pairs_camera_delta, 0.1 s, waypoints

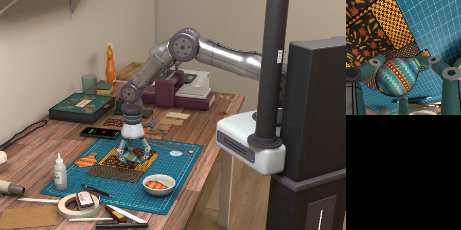R -131 139 1565, -2 94 35, 24 35 -91, 58, tips 0 -38 123, 30 17 123, -31 18 123. Camera 743, 2 -94 -35

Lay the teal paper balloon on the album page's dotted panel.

position x=-22 y=+7 z=+1 rotation rx=+0.3 ry=-2.3 rz=-0.2 grip=-2 thumb thumb_x=+0 thumb_y=+0 thumb_z=+0 index index_x=+0 index_y=+0 index_z=+0 middle middle_x=+1 middle_y=-1 middle_z=+0
